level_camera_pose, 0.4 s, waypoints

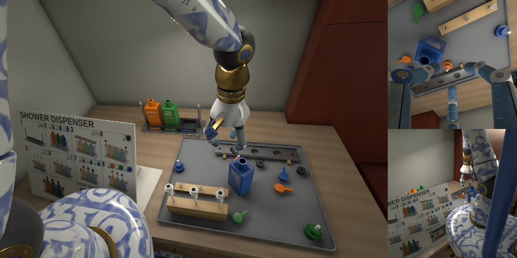R 61 366 335, 0 100 1, -44 -1 90, 48, tips 0 -32 147, 28 16 147, -28 16 147. Base. Camera 538, -6 68 73, 100 9 0
R515592334500600501456499590048t500500500i500500500m500500500 B500500500

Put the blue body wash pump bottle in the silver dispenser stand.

R524592322500600501464499593048m500499500
